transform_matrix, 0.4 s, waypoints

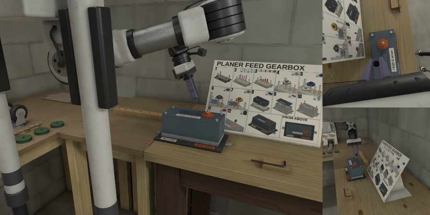R 616 -196 166, 3 -39 -92, -100 -9 0, 17. Base. Camera -237 -459 399, 86 41 -31, 42 -91 -1
matrix: 0.086 -0.996 0.033 0.616 -0.918 -0.092 -0.387 -0.196 0.388 0.003 -0.922 0.166; gripper: 0.017
base: 0.000 0.000 0.000

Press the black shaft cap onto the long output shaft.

matrix: 0.087 -0.996 0.031 0.590 -0.917 -0.092 -0.388 -0.231 0.389 0.006 -0.921 0.152; gripper: 0.000
